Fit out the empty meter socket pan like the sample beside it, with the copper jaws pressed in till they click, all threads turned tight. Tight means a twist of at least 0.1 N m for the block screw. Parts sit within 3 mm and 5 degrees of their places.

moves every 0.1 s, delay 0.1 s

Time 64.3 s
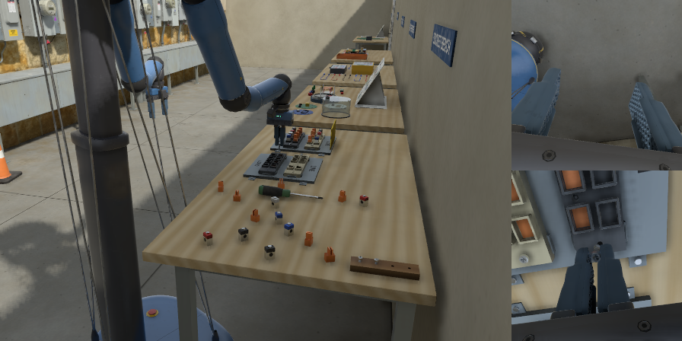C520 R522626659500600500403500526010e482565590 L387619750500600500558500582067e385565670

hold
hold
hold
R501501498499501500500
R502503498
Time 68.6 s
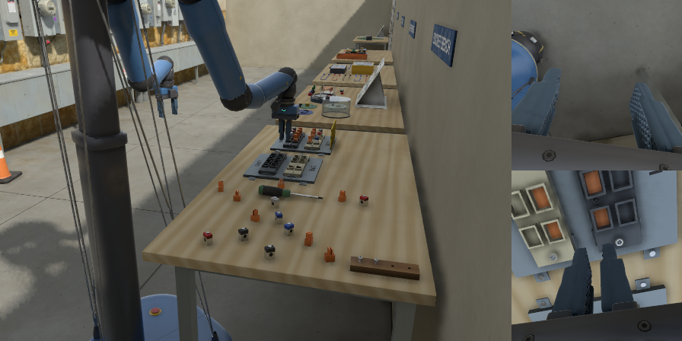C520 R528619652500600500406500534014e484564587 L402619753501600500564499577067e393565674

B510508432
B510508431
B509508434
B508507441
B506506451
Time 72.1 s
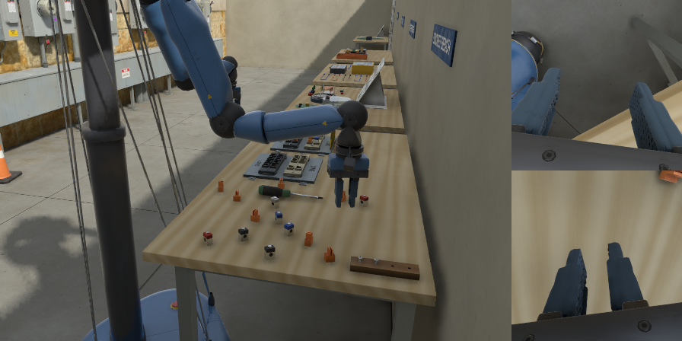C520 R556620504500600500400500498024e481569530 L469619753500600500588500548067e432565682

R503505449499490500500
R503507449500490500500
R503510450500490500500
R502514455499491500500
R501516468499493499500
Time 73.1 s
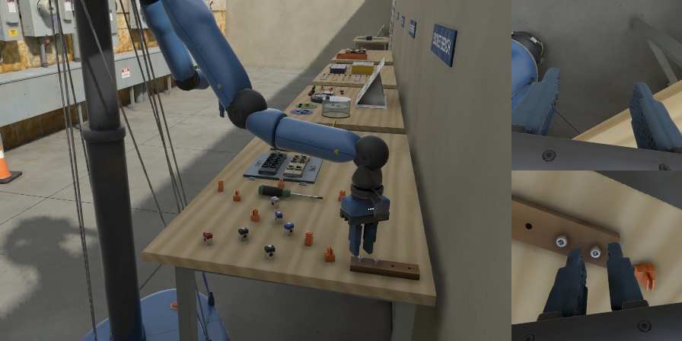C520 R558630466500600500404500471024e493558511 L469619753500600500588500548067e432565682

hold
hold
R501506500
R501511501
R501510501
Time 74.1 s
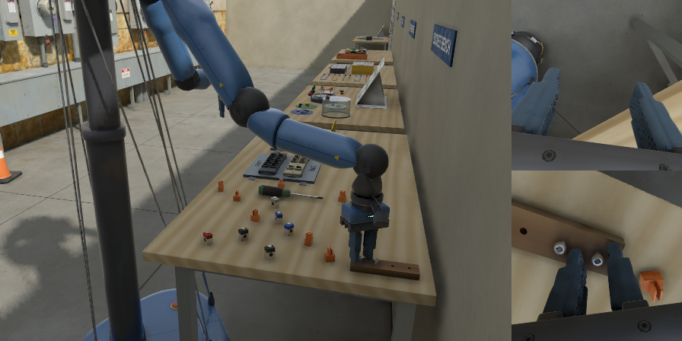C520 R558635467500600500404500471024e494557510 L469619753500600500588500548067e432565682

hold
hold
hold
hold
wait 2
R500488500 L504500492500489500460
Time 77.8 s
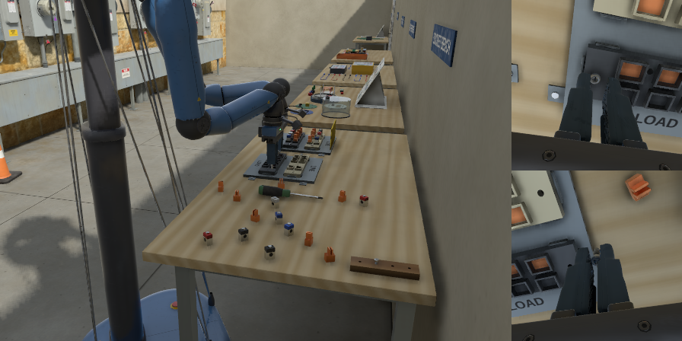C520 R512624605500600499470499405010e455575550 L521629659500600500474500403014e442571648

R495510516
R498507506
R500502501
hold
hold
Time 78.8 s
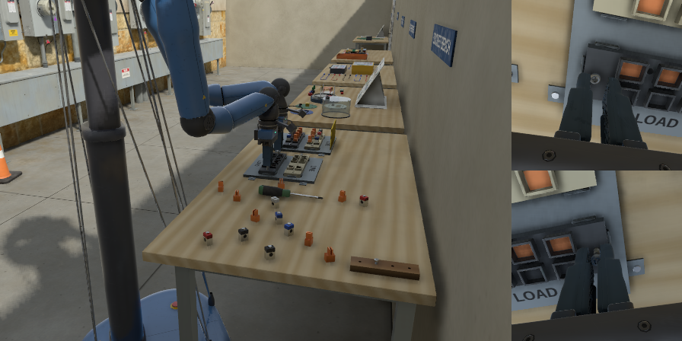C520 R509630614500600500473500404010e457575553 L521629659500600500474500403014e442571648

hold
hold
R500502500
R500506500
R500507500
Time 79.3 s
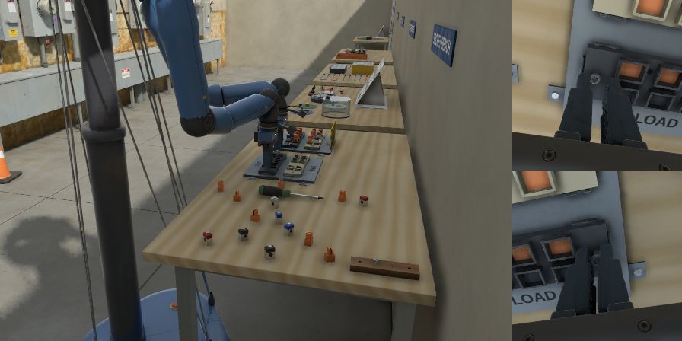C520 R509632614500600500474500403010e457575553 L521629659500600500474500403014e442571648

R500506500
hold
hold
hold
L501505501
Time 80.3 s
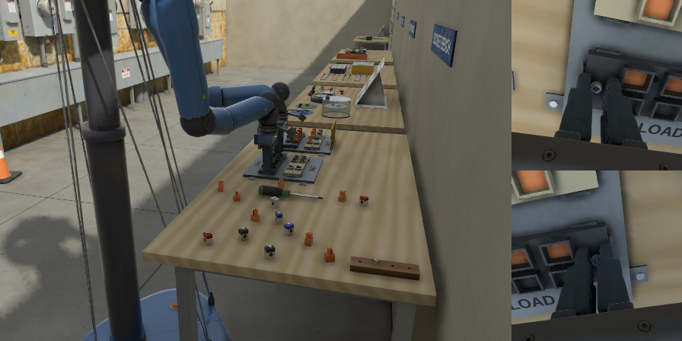C520 R509634614500600500474500403010e457575553 L521633660500600500474500403014e442571648

L500500500500500500485
hold
hold
hold
hold
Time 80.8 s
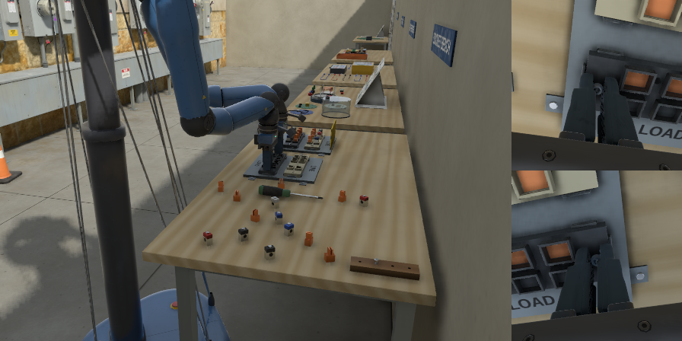C520 R509634614500600500474500403010e457575553 L521634660501600500474500403010e442571648

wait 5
L501500500
hold
hold
R500502500500523500500 L501500500500522500500
R500502500500545500500 L501500500500545500500
R500502500500553500500 L501500500500553500500
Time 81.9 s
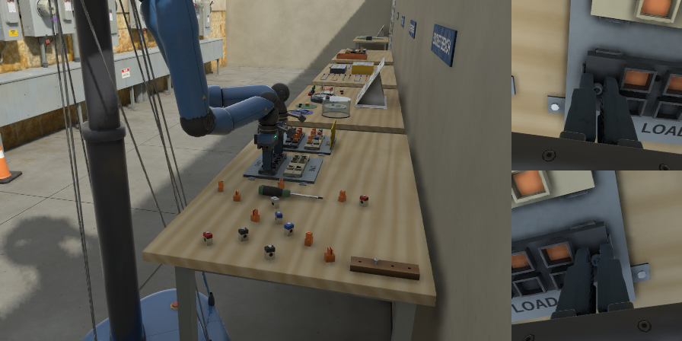C520 R509634614500600500461500408010e457575553 L521634660501600500461501408009e442571648

R500502500500554500500 L501500499500553500500
R500501500500554500500 L501500499500553500500
R500501500500554500500 L501500499500553501500
R500501500500553500500 L501500499500553501500
R501501500500553500500 L500500499499553500500
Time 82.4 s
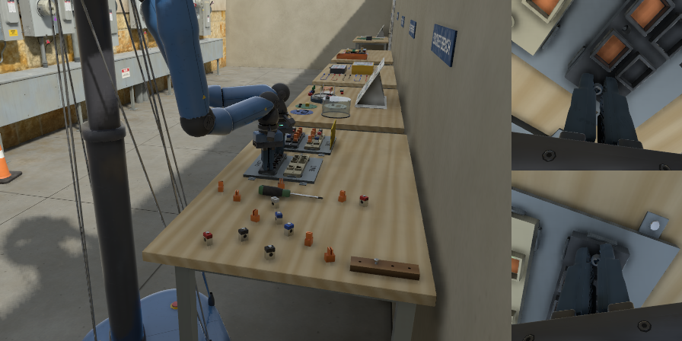C520 R509634614500600500401500484010e457575553 L522634660500600500401500483009e443570648

R501500500500554500500 L500500499499553500500
R501500500500554500500 L500500499500554500500
R501500500500554500500 L500500499500554500500
R501500500501554500500 L500500499500553501500
R501500500501554500500 L499500499500553501500
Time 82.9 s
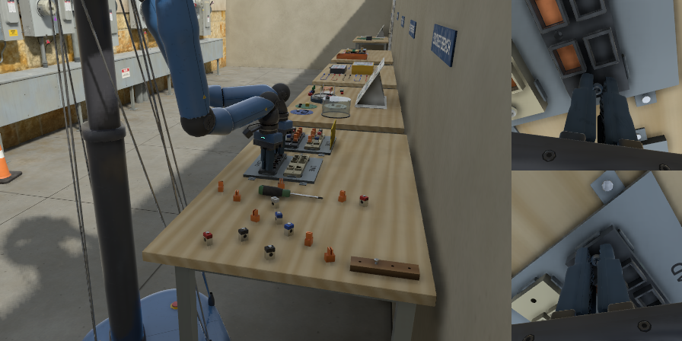C520 R509634614499600499433500575010e458575554 L522634660500600500434500575009e443570648

R501500500500554500500 L499500500500553500500
R501500500500555500500 L499500500500553500500
R501500500500554499500 L499500500500553500500
R501500499500554499500 L499500500500554500500
R501500499500554500500 L499500500500553500500
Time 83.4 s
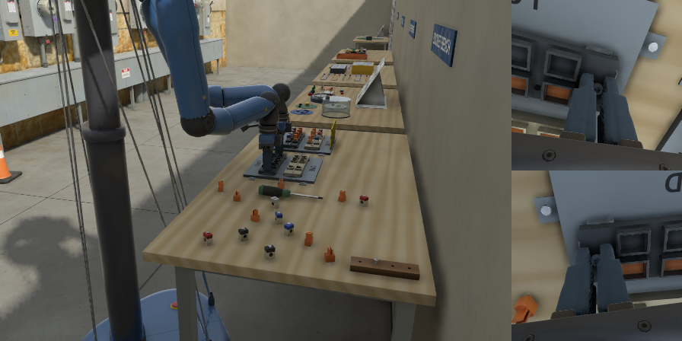C520 R509634614499600500519500598010e457575553 L522634660500600500518500598009e443570648

R501500499500554500500 L500500500500553501500
R501500499499554500500 L500500501501553500500
R501500499499554500500 L500500501500553500500
R501500499500551500500 L500500501500550500500
R501500499500532500500 L500500501501531500500
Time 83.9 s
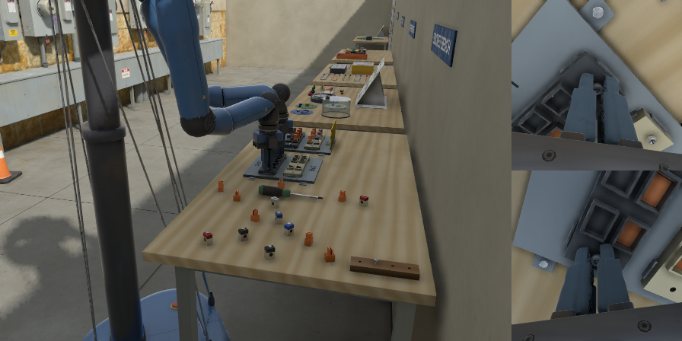C520 R509634614500600501593500536010e457575553 L522634659500600500593500537009e443570648

L500500501501511500500
hold
hold
R501500499499501500510 L500500501500499500510
R501500499499501500505 L500500501500499500504
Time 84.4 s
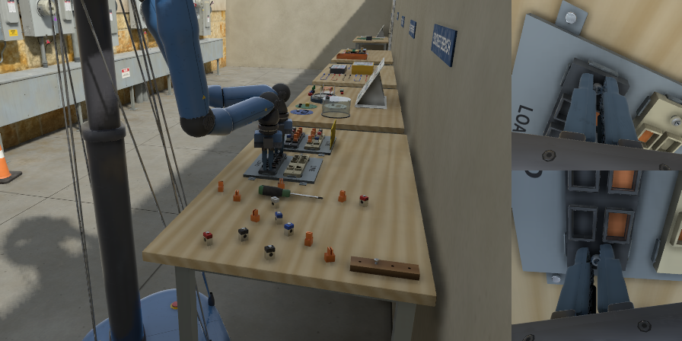C520 R509634614500600501600500499010e457575553 L522634659500600500600500499009e443570648

hold
hold
hold
hold
R499499500 L500499500
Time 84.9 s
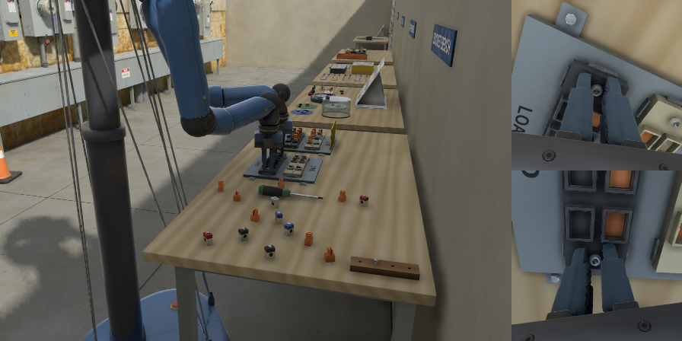C520 R510634614500600500600500499015e458575553 L522634660500600500600500500013e443570648

R500495500 L500495500
R500492501500496500500 L500492500500496500500
R500494501500477500500 L500494500500478500500
R500498500500457500500 L500498500500458500500
R500500500500449500500 L500500500500448500500
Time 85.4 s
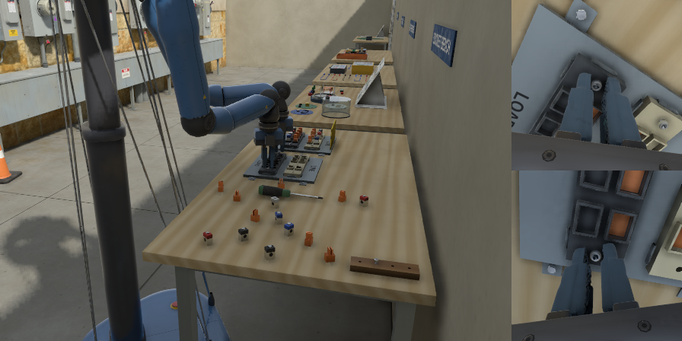C520 R510632614500600500597500522015e458575554 L522632660500600500597500523013e443570648

R500500500500447500500 L500500500500447500500
R500499500500447500500 L500499500500447500500
R500499500500447500500 L500499500500447500500
R500500500500447500500 L500500500500447500500
R500500500500446500500 L499500500500446500500
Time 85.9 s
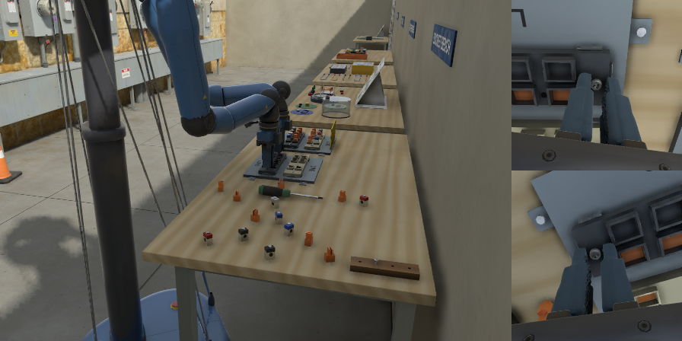C520 R510632614500600500543500590015e458575554 L522632660500600500542500591013e443570648

R500500500500447500500 L499500499500446500500
R499500500500447500500 L500500499500447500500
R499500500500447500500 L500500500500447500500
R500499499500447500500 L500499500500447500500
R500499499500447500500 L500499500500447500500
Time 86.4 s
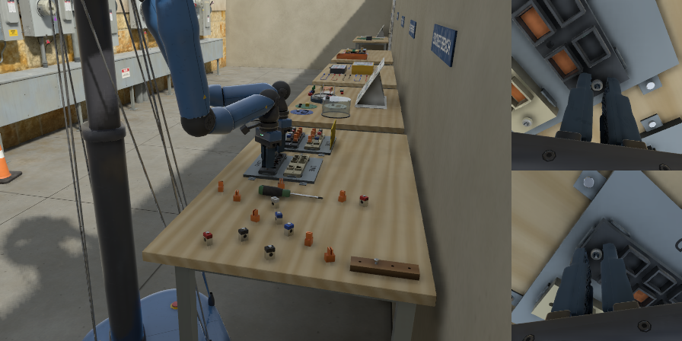C520 R510632614500600500438500578015e458575554 L522632660500600500437500577013e443570648

R500500500500446500500 L500500500500447500500
R500500500500446500500 L500500500500446500500
R500500500500447500500 L500500500500446500500
R500500500500447500500 L500500500500447500500
R500500500500447500500 L500500500500447500500
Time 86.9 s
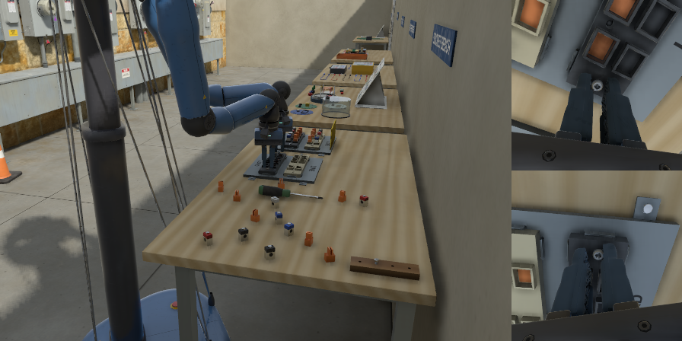C520 R510632614500600500401500489015e458575554 L522632660500600500401500487013e443570648

R500500500500447500500 L500499500500447500500
R500500500500447500500 L500499500500447500500
R500499500500447500500 L500500500500447500500
R500500500500450500500 L499501500500450500500
R500504500500469499500 L499504500500469500500
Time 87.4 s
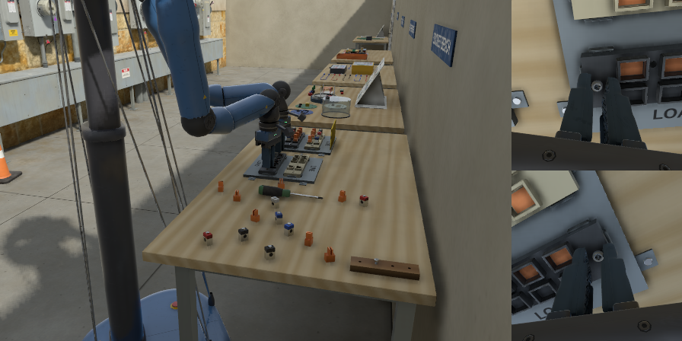C520 R510632614500600500456500410015e458575554 L522632660500600500457500410013e443570648

R499508500500489499500 L500507500500489500500
R499506500 L500506500
hold
hold
R500500500500500500486 L500499500500500500486
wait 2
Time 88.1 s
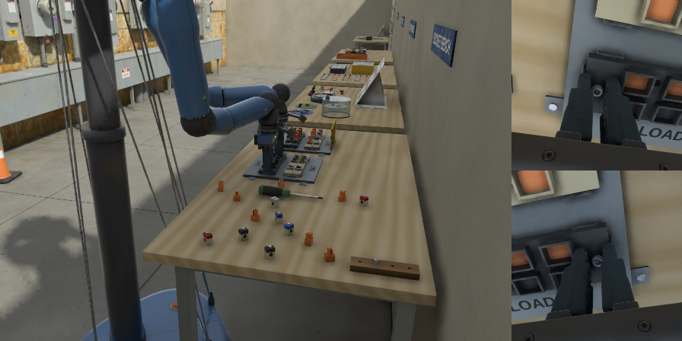C520 R510634614501600500474500404015e457575553 L522634660500600500475500403013e443570648

hold
L500500500
hold
hold
hold
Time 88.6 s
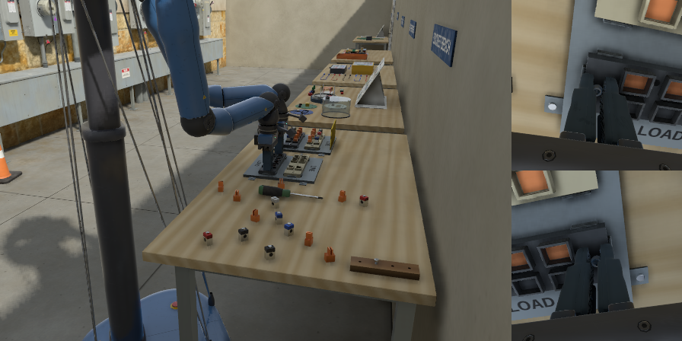C520 R510634614501600499474500404010e458575553 L522634660500600499475499403009e443570648

hold
hold
R500499500500523500500 L500500500500523499500
R500499501501545500500 L500500500500545499500
R500499501501552500500 L500500500500552500500
R500499501500553500500 L500500500500553500500
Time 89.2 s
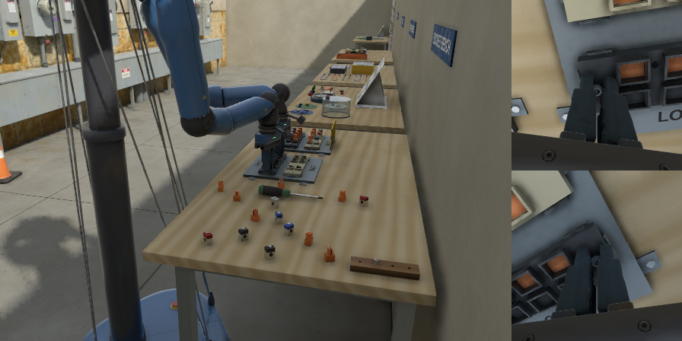C520 R509634614500600500436500424010e457575553 L522634660500600499436500423009e442571648

R500499501500554500500 L500500500500554500500
R501499501501553500500 L500500500500553500500
R501499501501553500500 L500500500500553500500
R501499501500553500500 L500500500500553500500
R501499501500554500500 L500500500500554500500
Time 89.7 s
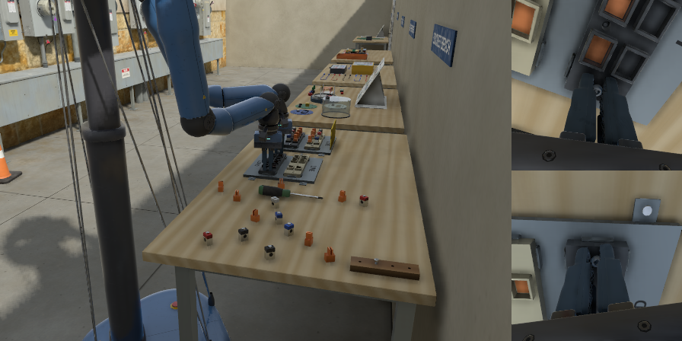C520 R509634614500600500401500514010e458575553 L522634660500600500401500513009e443570648

R501499501500554499500 L500500500500554500500
R502499501500553499500 L500500500500553500500
R502499501500553500500 L500500500500553500500
R502499501500554500500 L500500500500553500500
R502499501500554499500 L500500500500553500500
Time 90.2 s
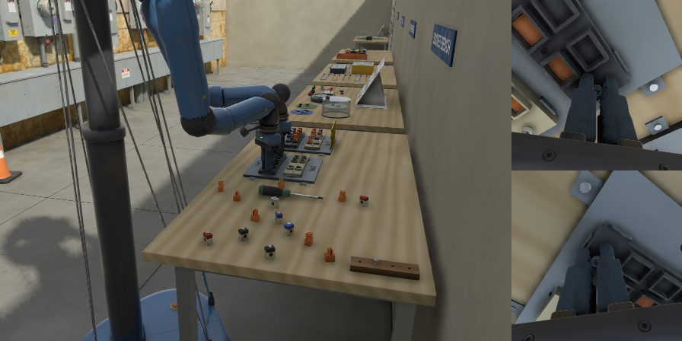C520 R509634614499600499450500587010e458575554 L522634660500600500450500586009e443570648

R502499501500553499500 L501500500500553500500
R502499501500553499500 L501500500500553500500
R502499500500553499500 L501500500500554500500
R502499500500553499500 L501500500500554500500
R502499500500553499500 L501500500500553500500
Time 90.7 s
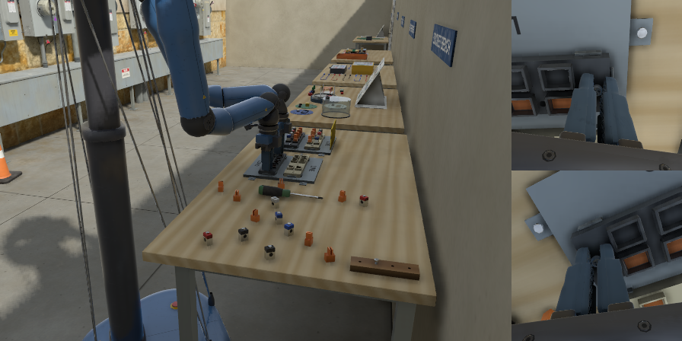C520 R509634614499600500556500583010e458575554 L522634660500600500556500583009e443570648

R502499500500554499500 L500500500500553500500
R502499500500554499500 L500500500500553500500
R502499499500549500500 L500500500500549500500
R502499499500531500500 L500500500500531500500
L500500500500511500500
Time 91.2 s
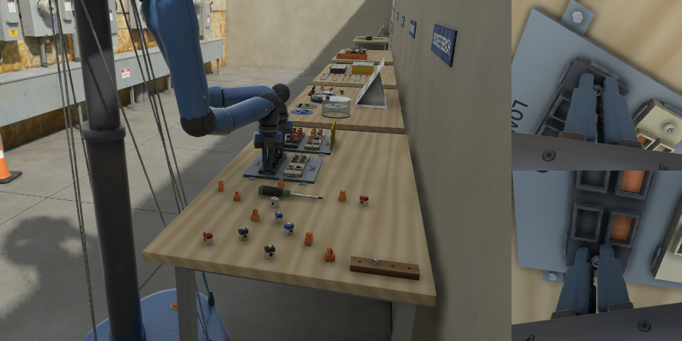C520 R509634614499600501600501503010e457575553 L522634660500600500600500504009e443570648

hold
hold
R501499499499500499510 L500500500500500500510
R501499499499500499505 L500500500500500500505
hold
hold
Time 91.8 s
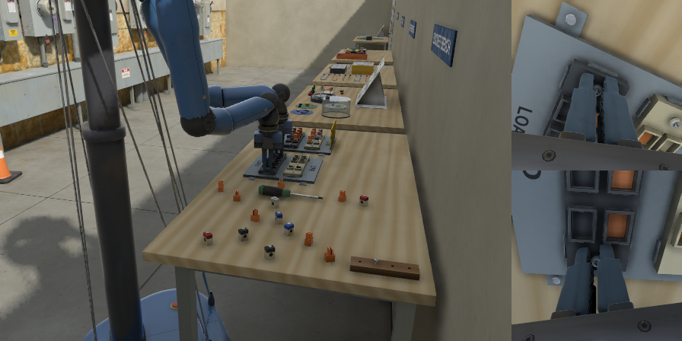C520 R509634614500600500600500499010e457575553 L522634660500600500600500500009e443570648

R500497500 L500497500
R500493500 L500492500
R500492500500488500500 L500492500500488500500
R500496500500466500500 L500496499500466500500
R500499500500452500500 L500498499500452500500
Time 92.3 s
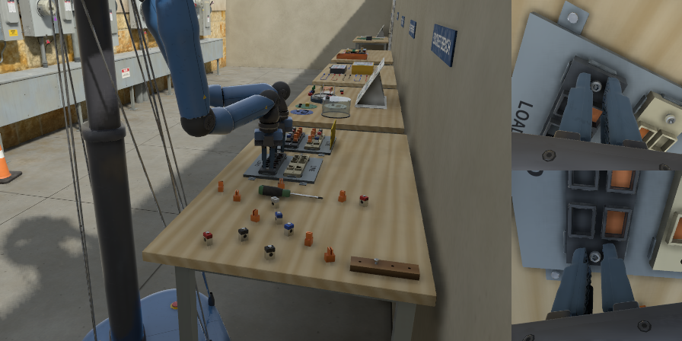C520 R510632614500600500600500506015e458575553 L522632660500600500600500507014e443570648

R500500500500448500500 L500499500500448500500
R500500500500446500500 L500500500500447500500
R500500499500446500500 L500500500500446500500
R499500499500447500500 L500500500500446500500
R499499500500447500500 L500500500500447500500
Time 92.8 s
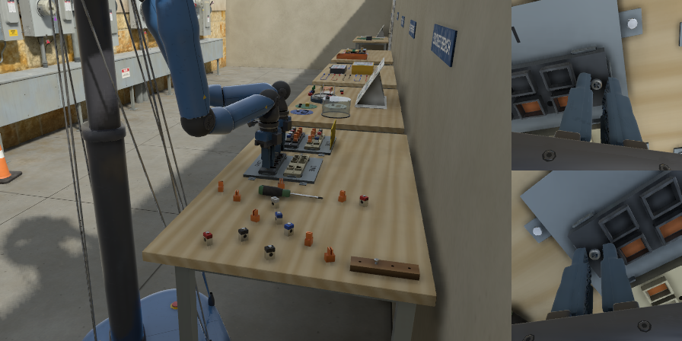C520 R510632614500600500551500586015e458575553 L522632660500600500551500586014e443570648

R500499500500447500500 L500500500500447500500
R500500500500447500500 L500499500500447500500
R500500500499447500500 L499499500500447500500
R500500500499447500500 L500500500500447500500
R500500500500446500500 L500500500500446500500
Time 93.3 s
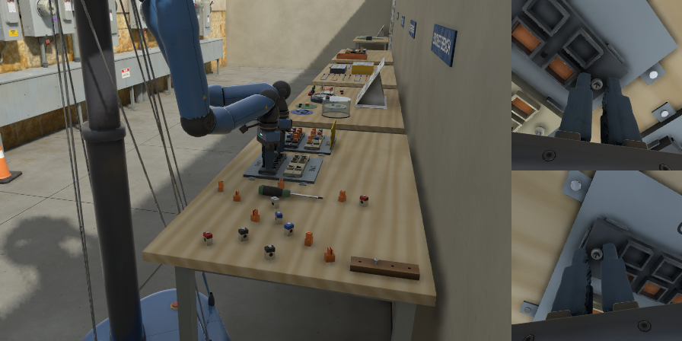C520 R510632614500600500455500589015e458575554 L522632660499600500454500589014e443570648

R500500500500446500500 L500500500500446500500
R500499500500447500500 L500500500500447499500
R500499500500447500500 L500500500500447499500
R500500500500447500500 L499499500500447500500
R500500500500447500500 L499499500500447500500
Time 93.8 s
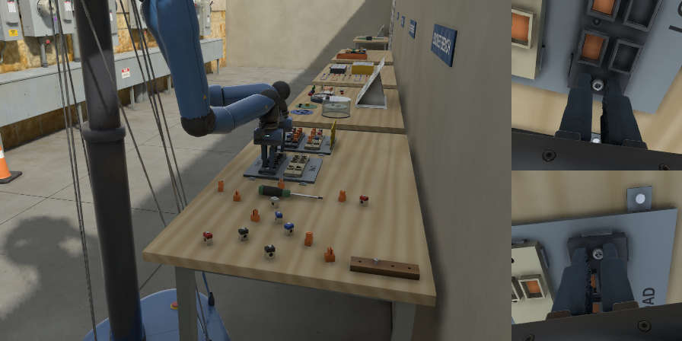C520 R510632614500600500400500508015e458575554 L522632660500600500400500508014e443570648

R500499500500447500500 L500500500500447500500
R500499500500447500500 L500500499500447500500
R499500500500447500500 L500500499500446500500
R499500500500447500500 L500500500500447500500
R500503500500458500500 L500502500500459500500
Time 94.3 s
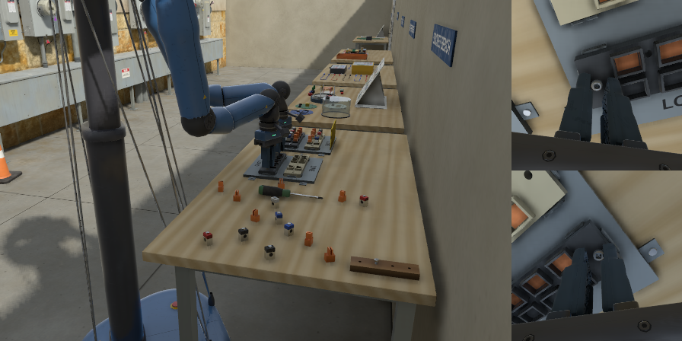C520 R510632614500600500440500420015e458575554 L522632660500600500441500419014e442570648

R500507500500480500500 L500507500500480500500
R500507499 L500508500
R500504499
hold
hold
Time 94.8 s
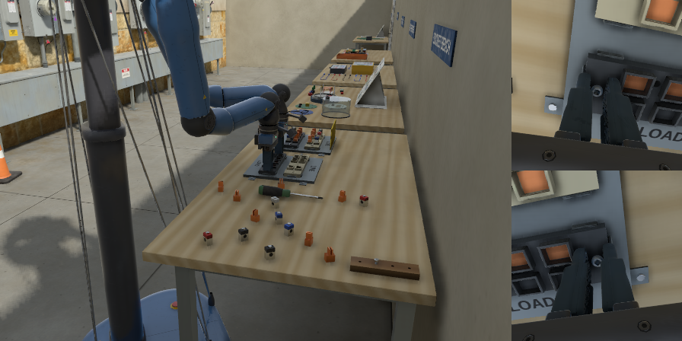C520 R510634614500600500474500404015e458575554 L522634660500600500475500403014e443570648

R500499500500500500486 L499500500500500500486
hold
hold
hold
hold
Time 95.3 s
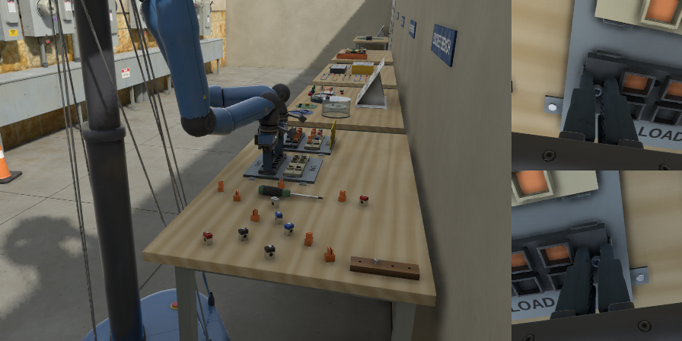C520 R510634614500600500474500404010e458575554 L522634660500600500475500403010e443570648

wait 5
R500500501
hold
hold
R500500501500523499500 L500499500500523500500
R500500501500545499500 L500499500500545500500
R500500502501553500500 L500499500500553500500
R500500502501554500500 L500499500500553500500
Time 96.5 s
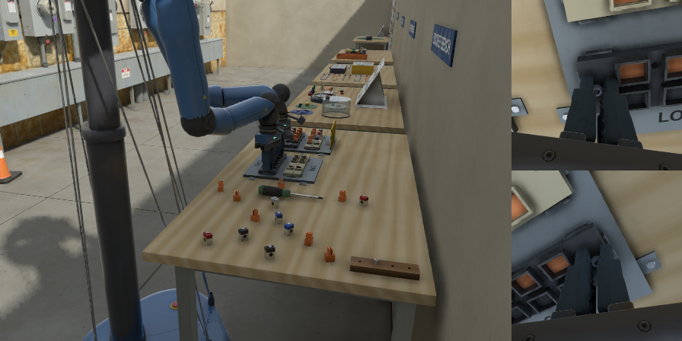C520 R510634614500600499444499417010e458575554 L522634660500600500444500417009e443570648

R500500502500554500500 L500499500500553500500
R501500502500553500500 L500499500499553500500
R501500502501554499500 L500499500499554500500
R501500503501554499500 L500499500500554500500
R502500503501554499500 L500499500500553500500
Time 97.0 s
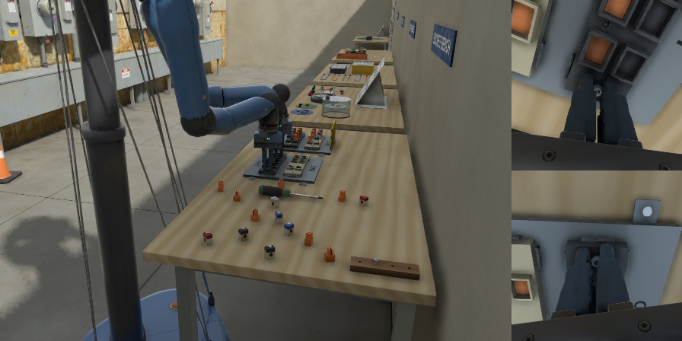C520 R509634614500600499401500514010e458575554 L522634660500600500401500514009e443570648

R502500503501554499500 L500499500500553500500
R502500503501554499500 L500499500500553500500
R503500502501554499500 L500499500500553500500
R503500502501554499500 L500499500500554500500
R503500502500554499500 L500499500500554501500
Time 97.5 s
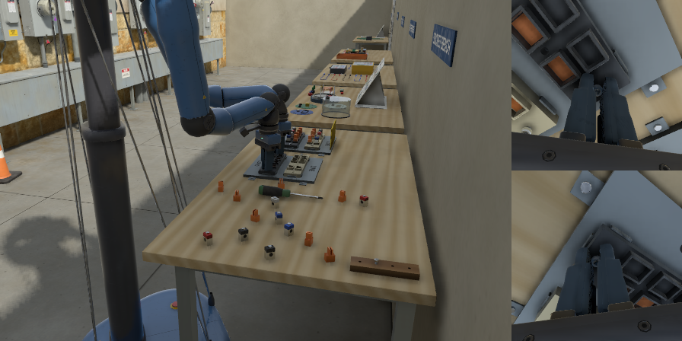C520 R509634614499600500459500591010e458575554 L522634660500600500459500591009e443570648

R503500502500554499500 L500499500500553501500
R503500501500554499500 L500499500500553500500
R503500501500554499500 L500500500500553500500
R503500501500554499500 L500500500500554500500
R503500500500554499500 L500500500500554500500
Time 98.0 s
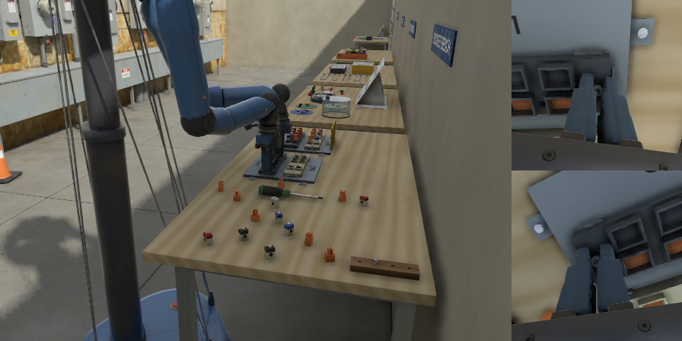C520 R509634614499600500556501583010e458575554 L522634660500600500555500583009e443570648

R503500500500554499500 L500500500500553500500
R503500500499555499500 L500500500500553500500
R503500500499551499500 L500500500500550500500
R502500500500536499500 L500500500500531500500
R502500500500514499500 L500500500500511500500
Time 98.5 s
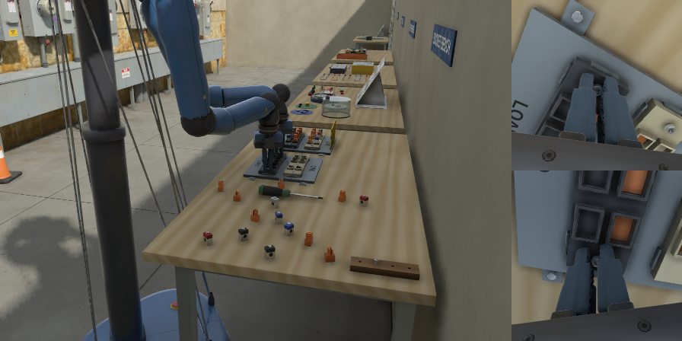C520 R509634615499600500600501504010e458575554 L522634660500600500600500504009e443570648

hold
hold
R502500499500500499510 L500500500500500500510
R502500499500500499504 L500500500500500500505
hold
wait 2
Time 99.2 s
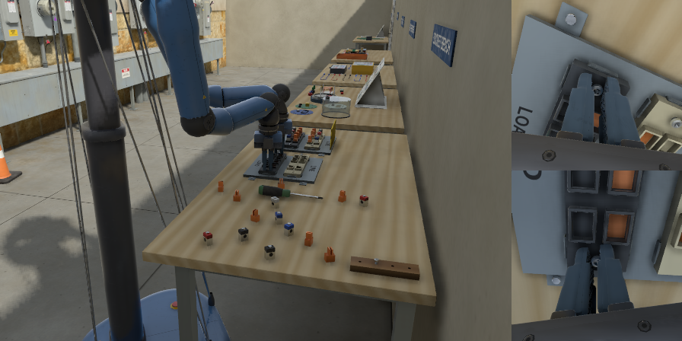C520 R509634614500600501600500499014e458575553 L522634660500600500600500499014e443570648

hold
hold
hold
R500499500 L500499500
R500495500 L501495500
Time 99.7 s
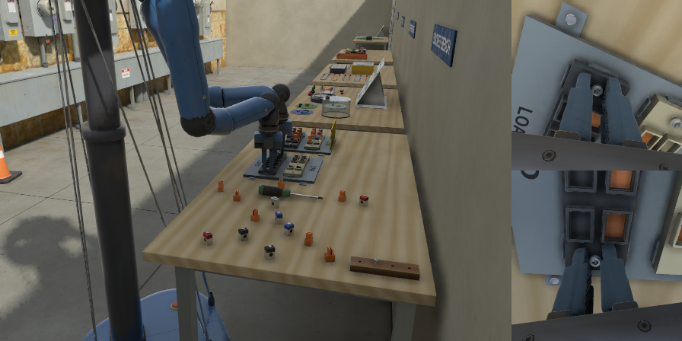C520 R510634614500600500600500499014e458575553 L522634660500600500600500499014e443570648

R500491500500496500500 L500491500500496500500
R500493500500477500500 L500493500500477500500
R500497500500458500500 L500497500500457500500
R500499500500449500500 L500499500500449500500
R500500500500447500500 L500500500500447500500
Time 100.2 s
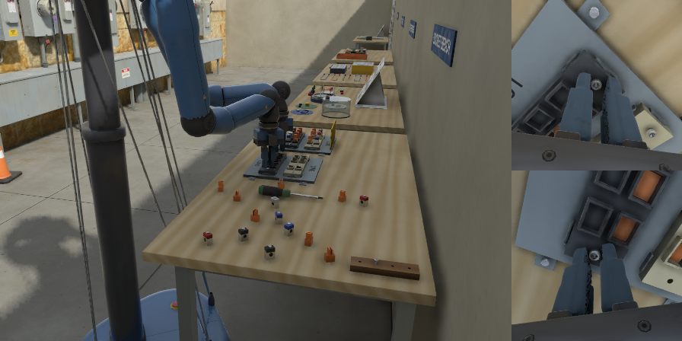C520 R510632614500600501591500541014e458575553 L522632660500600500591500542014e443570648

R500500500500446500500 L500500500500446500500
R500500500500446500500 L500500500500447500500
R500500500500447500500 L500499499500447500500
R499500500500447500500 L499499499500447500500
R499499500500447500500 L499500500500447500500
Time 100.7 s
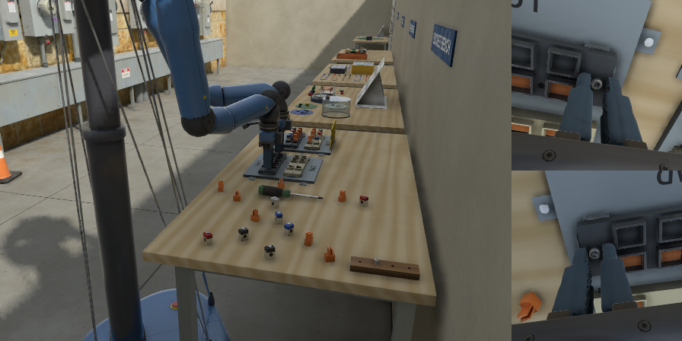C520 R510632614500600500514500599014e458575554 L522632660500600500513500599014e443570648

R500499500500447500500 L500500500500447500500
R500500500500447500500 L500500500500446500500
R500500500500447500500 L500500500500446500500
R500500500500447499500 L500500500500447500500
R500500500500447499500 L500499500500447500500
